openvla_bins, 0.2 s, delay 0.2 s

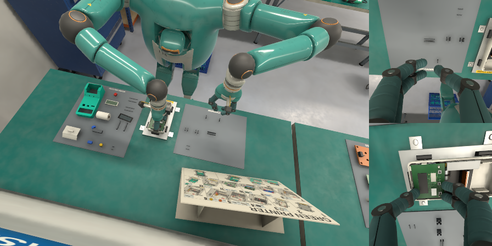R -108 -1 796, -7 46 88, 22 -86 46, 38, tips 0 -28 145, 12 27 146, -12 27 146. L 142 -55 709, -8 45 89, -98 -22 2, 12, tips 0 15 146, 12 -14 147, -12 -14 147. Base. Camera 761, 8 -46 -89

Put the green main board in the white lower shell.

128 127 127 128 128 128 91 128 128 128 128 128 127 128 128 128 128 128 128 128 128 128 24 128 128 128 128 128 128 128 128 128 128 128 128
